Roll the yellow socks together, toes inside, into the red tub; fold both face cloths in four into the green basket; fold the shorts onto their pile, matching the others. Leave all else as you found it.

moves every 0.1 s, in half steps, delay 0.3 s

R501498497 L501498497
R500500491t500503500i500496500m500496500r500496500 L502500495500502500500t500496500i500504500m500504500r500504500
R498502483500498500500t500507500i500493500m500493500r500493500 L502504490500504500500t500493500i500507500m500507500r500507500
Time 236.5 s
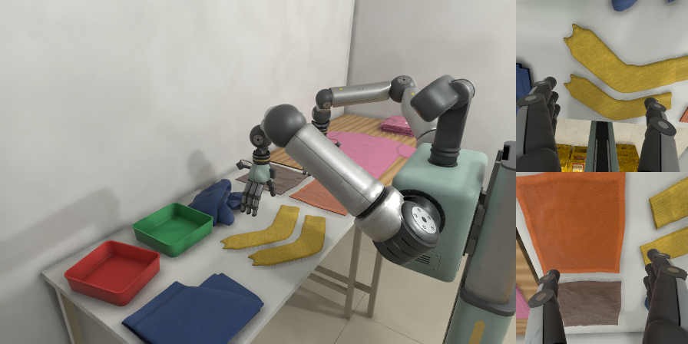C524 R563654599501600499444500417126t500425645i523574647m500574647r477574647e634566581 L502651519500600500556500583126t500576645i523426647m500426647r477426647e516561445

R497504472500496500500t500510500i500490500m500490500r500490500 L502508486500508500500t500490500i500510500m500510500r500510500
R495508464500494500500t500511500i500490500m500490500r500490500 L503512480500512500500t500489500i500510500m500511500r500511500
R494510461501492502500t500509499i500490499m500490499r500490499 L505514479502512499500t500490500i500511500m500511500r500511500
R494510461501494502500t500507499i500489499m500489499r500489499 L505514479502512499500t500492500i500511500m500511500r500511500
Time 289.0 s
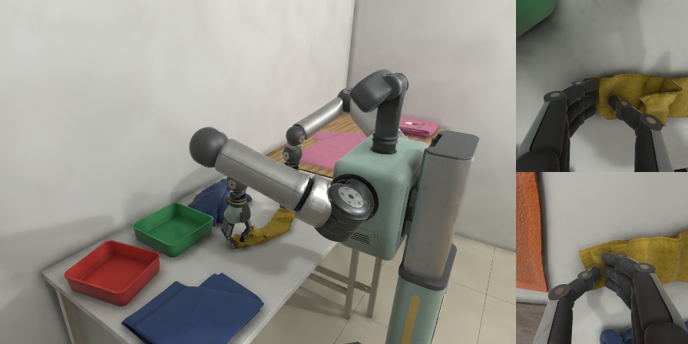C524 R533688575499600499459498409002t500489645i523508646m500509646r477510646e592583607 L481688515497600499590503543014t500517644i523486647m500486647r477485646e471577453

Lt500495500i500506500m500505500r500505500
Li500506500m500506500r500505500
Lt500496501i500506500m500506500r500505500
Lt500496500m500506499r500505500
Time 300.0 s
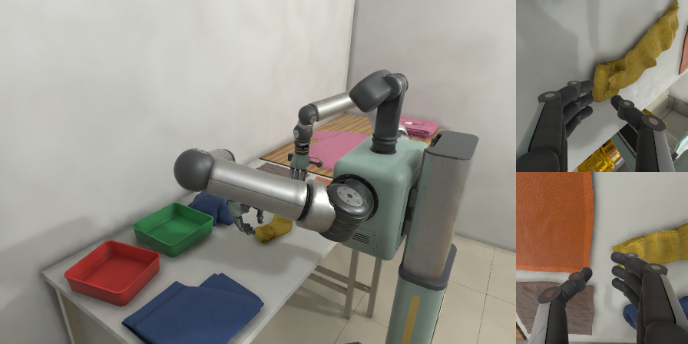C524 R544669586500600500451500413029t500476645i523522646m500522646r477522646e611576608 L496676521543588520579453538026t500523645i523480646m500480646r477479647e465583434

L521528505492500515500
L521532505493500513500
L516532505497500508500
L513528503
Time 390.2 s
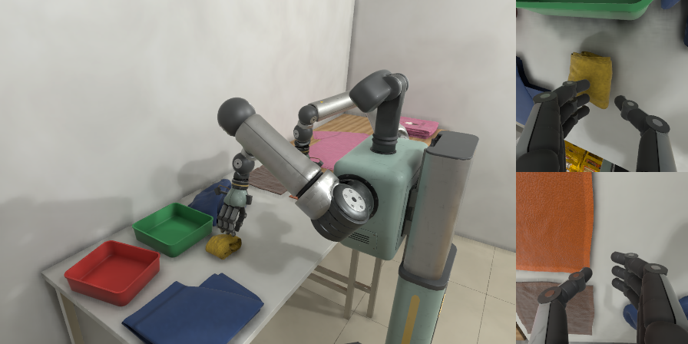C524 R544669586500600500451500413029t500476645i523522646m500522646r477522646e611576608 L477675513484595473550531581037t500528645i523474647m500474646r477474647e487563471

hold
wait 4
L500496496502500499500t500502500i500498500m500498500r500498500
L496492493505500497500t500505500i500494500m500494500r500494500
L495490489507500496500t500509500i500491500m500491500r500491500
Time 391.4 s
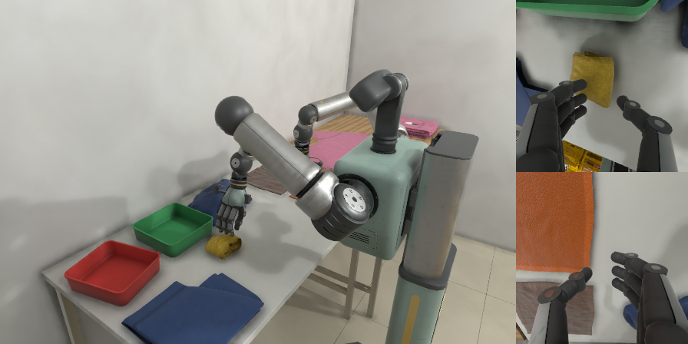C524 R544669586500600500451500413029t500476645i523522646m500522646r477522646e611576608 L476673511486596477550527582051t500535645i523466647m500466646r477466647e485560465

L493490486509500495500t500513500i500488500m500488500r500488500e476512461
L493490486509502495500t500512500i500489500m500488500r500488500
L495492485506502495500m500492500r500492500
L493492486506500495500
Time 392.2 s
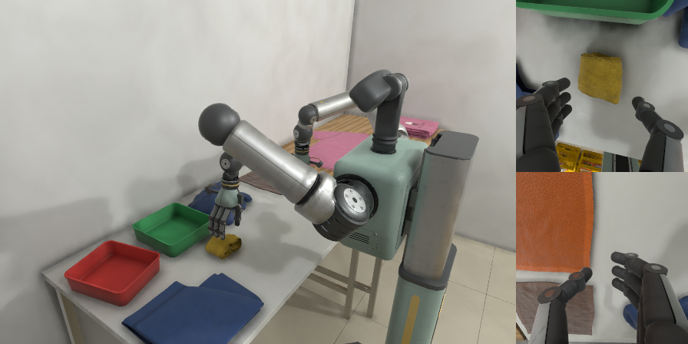C524 R544669586500600500451500413029t500476645i523522646m500522646r477522646e611576608 L473670507493599489553513584094t500556645i523445647m500445647r477445647e478561450

L492500484509500495500e481522463
L495498485507500496500e487516471
L495498487505500497500
L495498491505500497500
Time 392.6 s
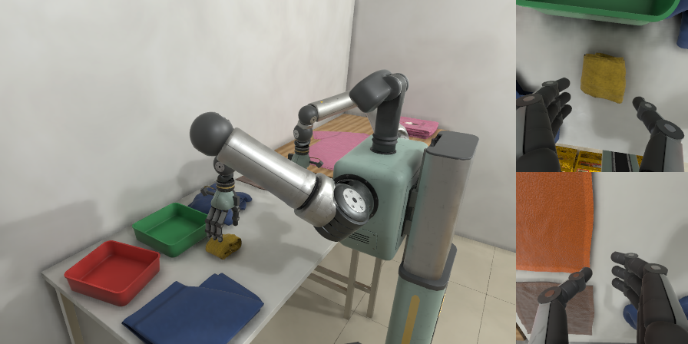C524 R544669586500600500451500413029t500476645i523522646m500522646r477522646e611576608 L471669504498600496553505584095t500557645i523445647m500445647r477445647e474565438

L496498493
L499498494502500499500
hold
hold
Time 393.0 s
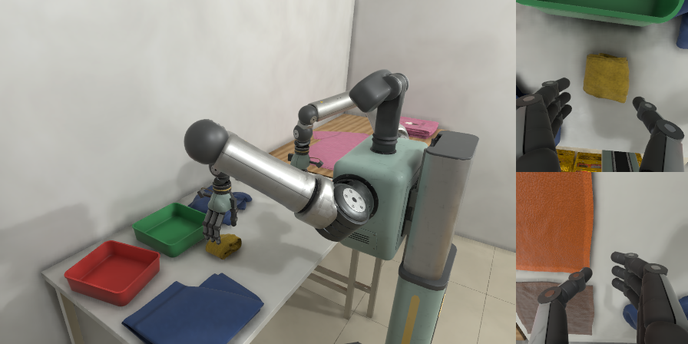C524 R544669586500600500451500413029t500476645i523522646m500522646r477522646e611576608 L470669502500600499553501585095t500557645i523445647m500445647r477445647e473567433

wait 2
L502500499
hold
L502498499
hold
L502498499
hold
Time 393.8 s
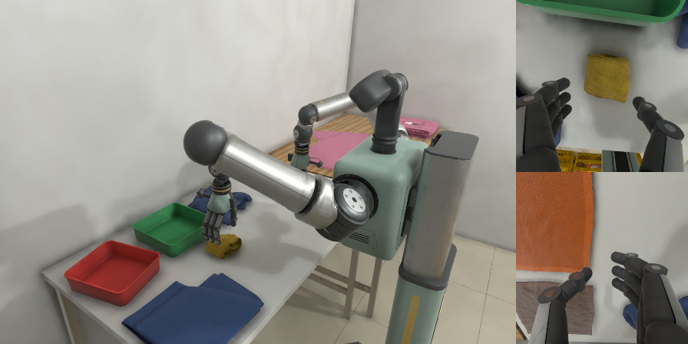C524 R544669586500600500451500413029t500476645i523522646m500522646r477522646e611576608 L470669502500600500553500585095t500557645i523445647m500445647r477445647e472567433

L502500499t500502500i500498500m500498500r500498500
L500506500t500505500i500495500m500495500r500495500
L501512502t500509500i500491500m500492500r500492500
L502520504i500492500m500492500r500492500
L501526506498500501500
L501528506t500503500
L501528506
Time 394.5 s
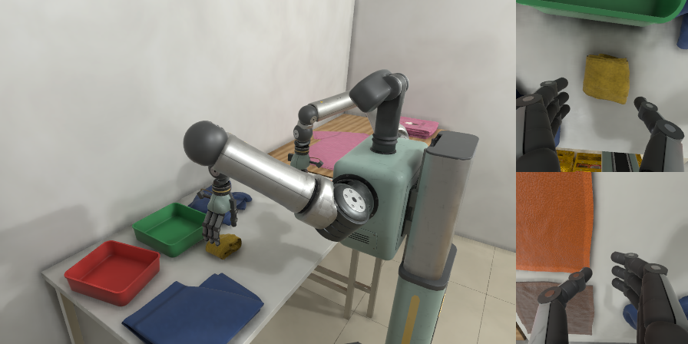C524 R544669586500600500451500413029t500476645i523522646m500522646r477522646e611576608 L470671502500600500553500584106t500562645i523439647m500439647r477439647e472568434

L500530504
L501528502
L501528502500500500500
L501528502
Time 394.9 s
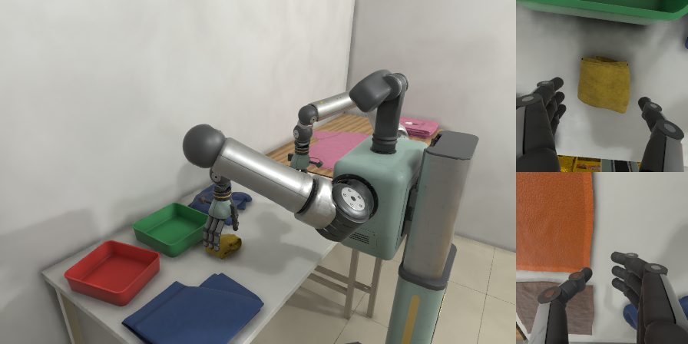C524 R544669586500600500451500413029t500476645i523522646m500522646r477522646e611576608 L470677504500600499553501584114t500566645i523436647m500435647r477435647e471571438

L502528499e488530508
L501522497e487532502
L499516498e491524505
L502512499
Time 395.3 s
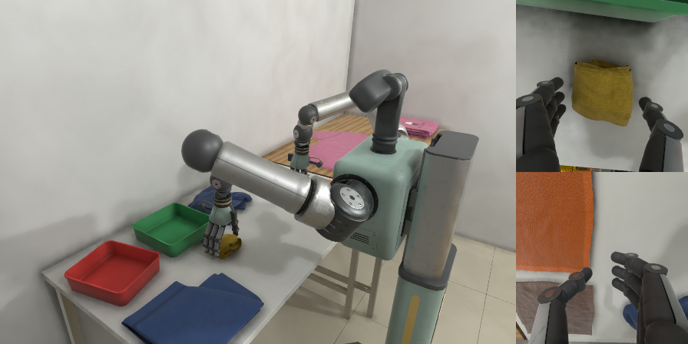C524 R544669586500600500451500413029t500476645i523522646m500522646r477522646e611576608 L470684505500600498553502584114t500567645i523436647m500435647r477435647e468576440

hold
hold
hold
Lt500496500i500502500m500503500r500502500
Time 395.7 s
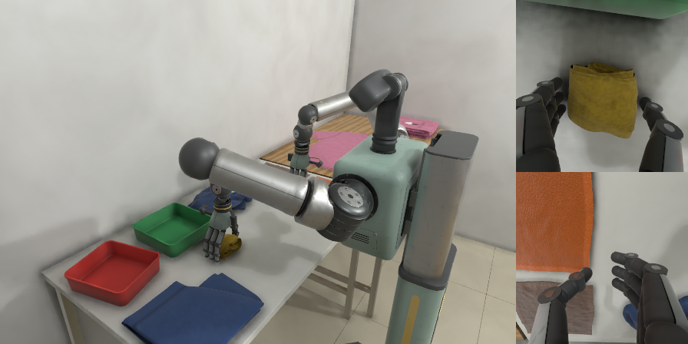C524 R544669586500600500451500413029t500476645i523522646m500522646r477522646e611576608 L470688505500600498553502585114t500567645i523436647m500435647r477435647e467580441

Lt500492500i500506500m500506500r500506500
Lt500489500i500509500m500509500r500509500
Lt500490500i500510500m500511500r500511500
Li500510500m500511500r500511500
Lt500495500i500510500m500511500r500511500
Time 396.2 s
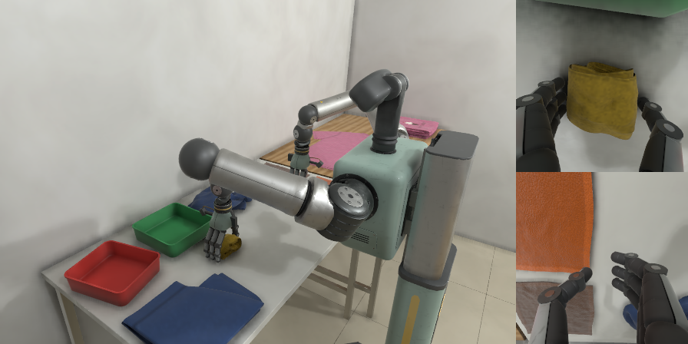C524 R544669586500600500451500413029t500476645i523522646m500522646r477522646e611576608 L470688505500600498553502585103t500561645i523441647m500440647r477440647e467579441

Lt500495500i500511500m500511500r500511500
Lt500494500i500511500m500511500r500511500
Lt500492500i500511500m500512500r500511500
Lt500491500i500511500m500512500r500511500
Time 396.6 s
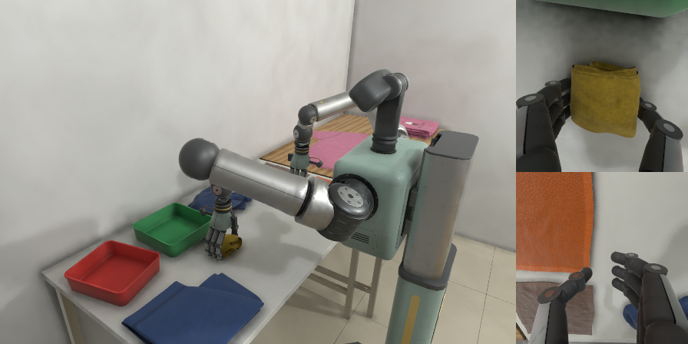C524 R544669586500600500451500413029t500476645i523522646m500522646r477522646e611576608 L470688505500600498553502585085t500554645i523451647m500452647r477451647e467579440

Lt500490500i500511500m500512500r500512500
Lt500490500i500506500m500505500r500505500
Lt500491500i500506500m500505500r500505500
Lt500490499i500505499r500504499
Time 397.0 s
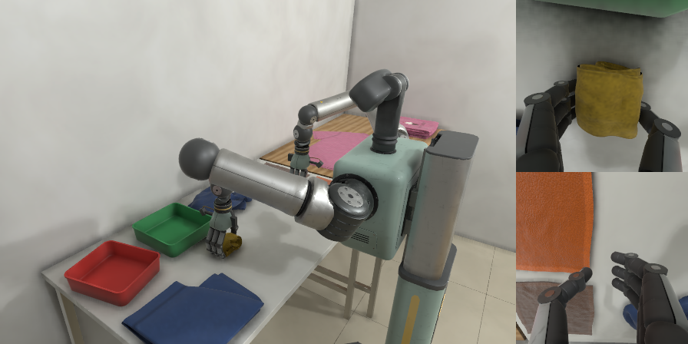C524 R544669586500600500451500413029t500476645i523522646m500522646r477522646e611576608 L470688505500600498553502585065t500547645i523463647m500465647r477464647e467579440

Lt500489499
Lt500497499m500503499
Lt500495499i500505499m500506499r500505499
Lt500492498i500507499m500508498r500507499
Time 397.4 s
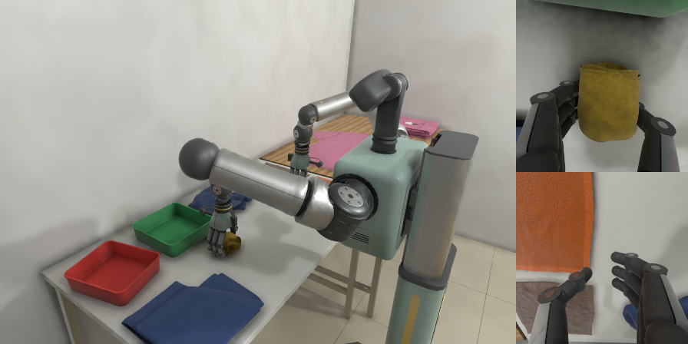C524 R544669586500600500451500413029t500476645i523522646m500522646r477522646e611576608 L470688505500600498553502585048t500536645i523471647m500470647r477471646e467579440

Li500507499m500507499
Lt500492499i500506500r500506500
Li500505500m500504500
Lt500498500i500503500
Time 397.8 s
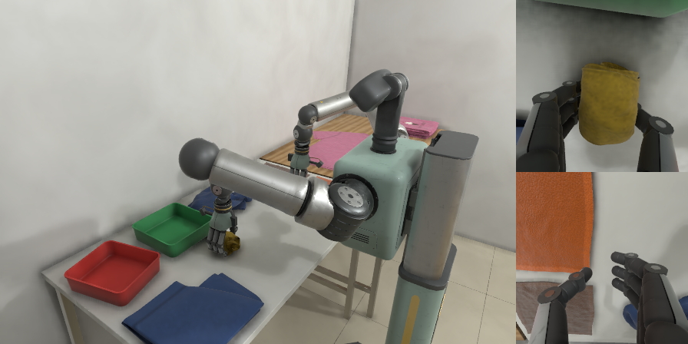C524 R544669586500600500451500413029t500476645i523522646m500522646r477522646e611576608 L470688505500600498553502585038t500531644i523475646m500476646r477475646e467579440

Lr500502500
Lt500501501
Li500501500
Lt500502501m500501501
Lr500500501
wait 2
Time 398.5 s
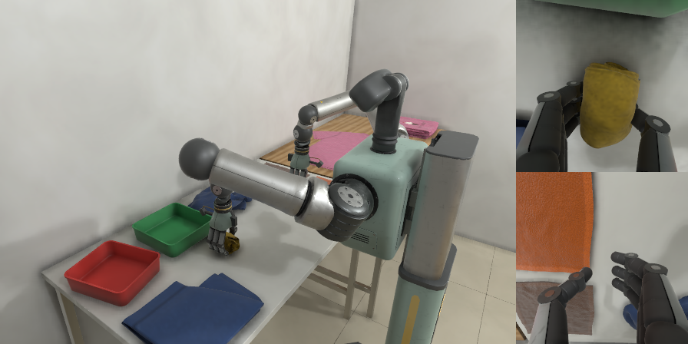C524 R544669586500600500451500413029t500476645i523522646m500522646r477522646e611576608 L470688505500600498553502585032t500529645i523479646m500480647r477480647e467579440

hold
L498480496
L498458496
L497436495
L493422490
L476426479501500502500
L461438468502498504500
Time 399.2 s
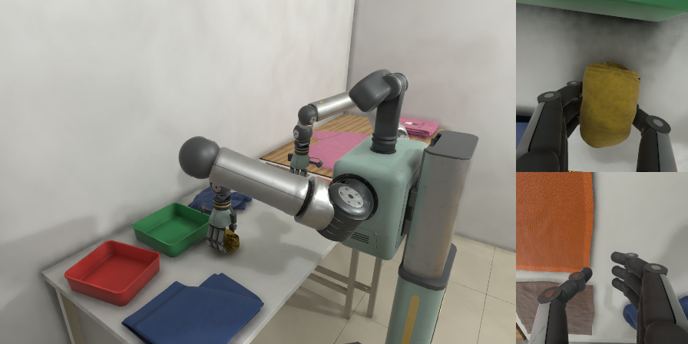C524 R544669586500600500451500413029t500476645i523522646m500522646r477522646e611576608 L470682504500600498553501585032t500529645i523479646m500480647r477480647e468575438

L451448460503498505500
L445454458504498504500e511482452
L445456458504498504500
L442456456504496504500
